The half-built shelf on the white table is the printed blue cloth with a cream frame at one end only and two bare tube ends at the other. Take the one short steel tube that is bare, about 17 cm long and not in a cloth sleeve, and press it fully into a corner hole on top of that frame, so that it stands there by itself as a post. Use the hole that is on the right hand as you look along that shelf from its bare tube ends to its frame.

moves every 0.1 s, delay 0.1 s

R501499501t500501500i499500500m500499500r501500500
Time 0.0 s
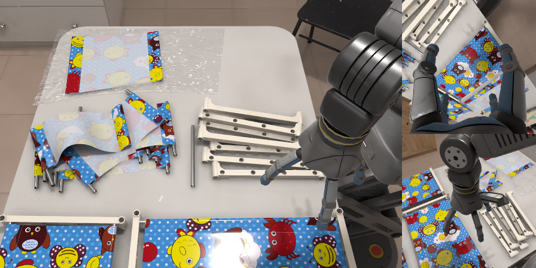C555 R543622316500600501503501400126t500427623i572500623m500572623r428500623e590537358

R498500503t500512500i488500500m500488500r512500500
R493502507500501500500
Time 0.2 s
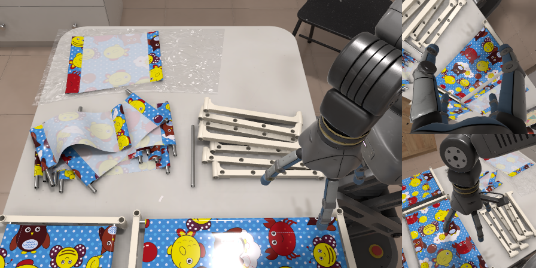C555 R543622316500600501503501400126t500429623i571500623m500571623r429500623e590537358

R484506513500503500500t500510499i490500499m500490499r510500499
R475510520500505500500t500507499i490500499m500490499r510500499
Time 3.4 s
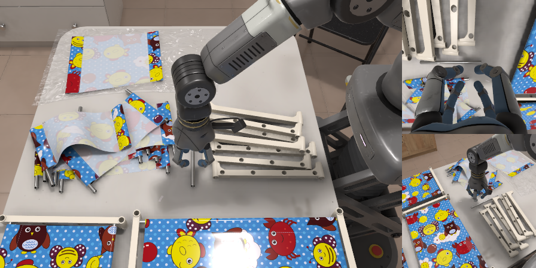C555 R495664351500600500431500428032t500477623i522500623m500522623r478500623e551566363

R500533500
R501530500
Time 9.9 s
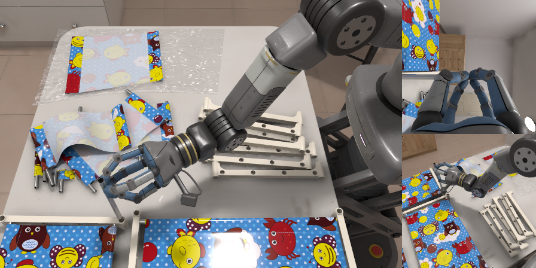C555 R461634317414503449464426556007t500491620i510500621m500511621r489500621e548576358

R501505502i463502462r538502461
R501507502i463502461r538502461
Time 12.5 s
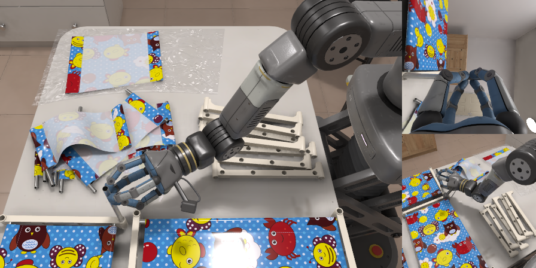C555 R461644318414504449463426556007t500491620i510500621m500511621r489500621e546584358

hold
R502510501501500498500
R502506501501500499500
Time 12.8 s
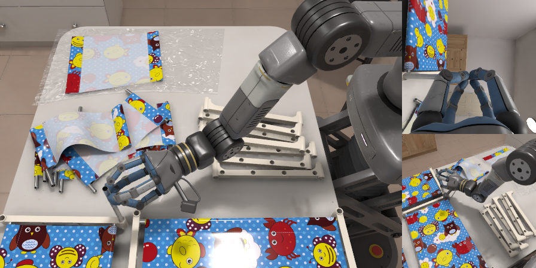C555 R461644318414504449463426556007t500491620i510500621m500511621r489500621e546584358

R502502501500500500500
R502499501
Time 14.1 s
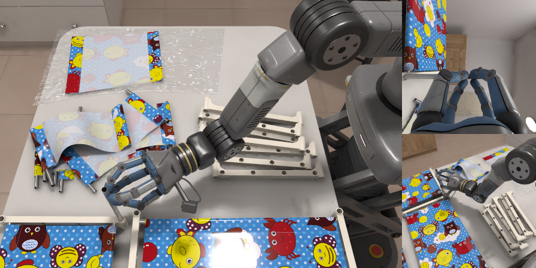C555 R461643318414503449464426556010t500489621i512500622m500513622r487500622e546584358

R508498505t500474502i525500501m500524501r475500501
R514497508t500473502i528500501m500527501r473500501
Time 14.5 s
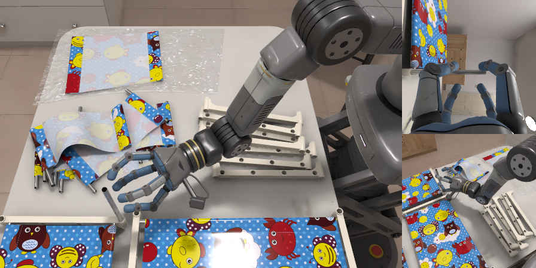C555 R466643321414503449464426556059t500463623i536500623m500535623r464500623e546582358

R527490517t500496500
R525489516r498500500
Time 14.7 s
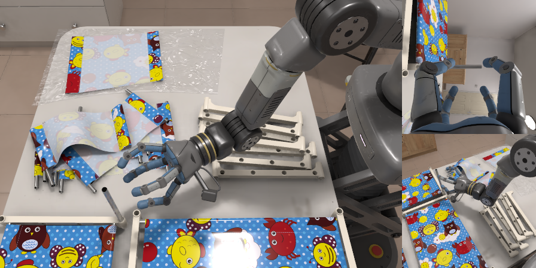C555 R471642324414503449464426556070t500458623i542500623m500541623r459500623e547578360

R521490513
R515492509
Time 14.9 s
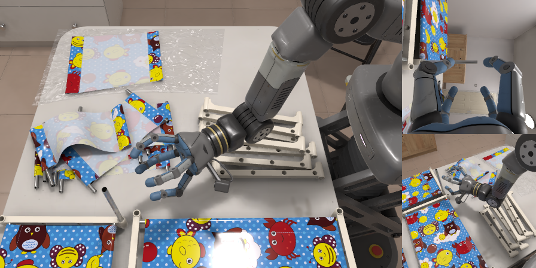C555 R476640327414503449464426556072t500457623i542500623m500542623r458500623e548574362

R508495506
R504497503
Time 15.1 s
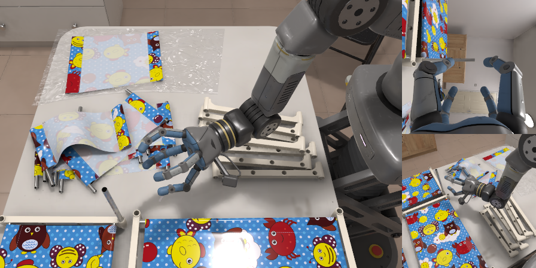C555 R479638329414503449464426556072t500457623i542500623m500542623r458500623e549571363

hold
hold
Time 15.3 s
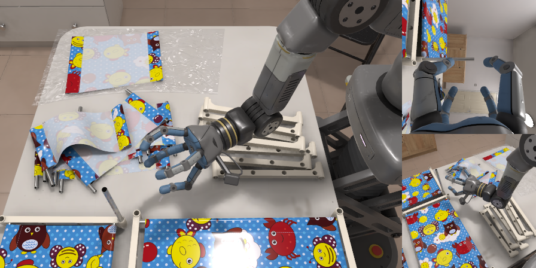C555 R480638329414503449464426556072t500457623i542500623m500542623r458500623e549571363

hold
hold
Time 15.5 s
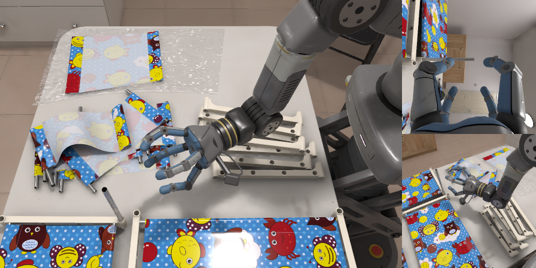C555 R480638329414503449464426556072t500457623i542500623m500542623r458500623e549571363

hold
hold
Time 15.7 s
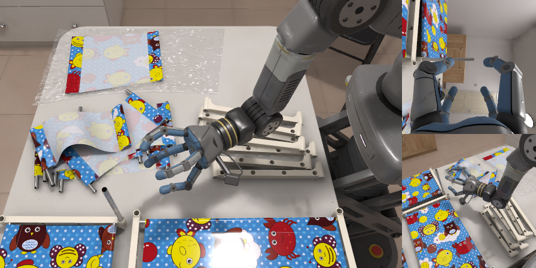C555 R480638329414503449464426556072t500457623i542500623m500542623r458500623e549571363

hold
hold
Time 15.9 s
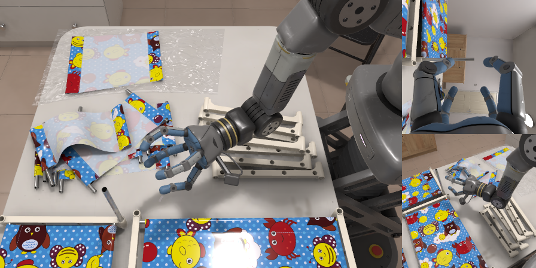C555 R480638329414503449464426556072t500457623i542500623m500542623r458500623e549571363

hold
hold
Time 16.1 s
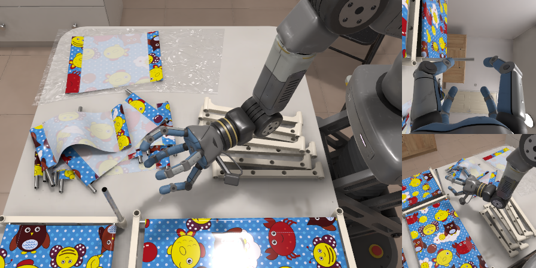C555 R480638329414503449464426556072t500457623i542500623m500542623r458500623e549571363

done
